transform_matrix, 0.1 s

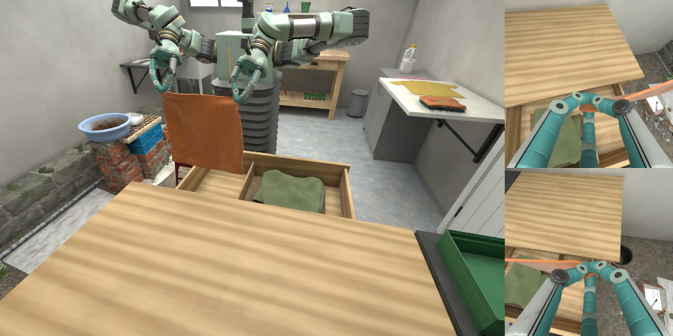R 593 -123 1156, 69 15 -71, -21 -90 -39, 0, tips 0 -4 148, 5 4 148, -9 7 147. L 593 123 1143, 68 -20 -70, 14 -91 40, 0, tips 0 6 147, 6 -2 147, -9 -5 148. Base. Camera 1236 319 1358, -80 -19 -57, -24 97 1
right matrix: 0.696 -0.208 0.688 0.593 -0.417 -0.896 0.151 -0.123 0.585 -0.392 -0.710 1.156; gripper: 0.000; thumb: 0.000 -0.004 0.148; index: 0.005 0.004 0.148; middle: -0.009 0.007 0.147
left matrix: 0.716 0.143 0.684 0.593 0.371 -0.907 -0.199 0.123 0.592 0.396 -0.702 1.143; gripper: 0.000; thumb: 0.000 0.006 0.147; index: 0.006 -0.002 0.147; middle: -0.009 -0.005 0.148
base: 0.000 0.000 0.000

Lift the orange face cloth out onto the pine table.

right matrix: 0.719 -0.138 0.682 0.593 -0.345 -0.922 0.177 -0.126 0.604 -0.363 -0.710 1.155; gripper: 0.052; thumb: 0.000 0.030 0.121; index: -0.032 -0.019 0.107; middle: 0.029 -0.017 0.109
left matrix: 0.721 0.125 0.682 0.594 0.335 -0.924 -0.184 0.122 0.607 0.361 -0.708 1.153; gripper: 0.052; thumb: 0.000 -0.027 0.122; index: -0.033 0.019 0.107; middle: 0.032 0.019 0.107
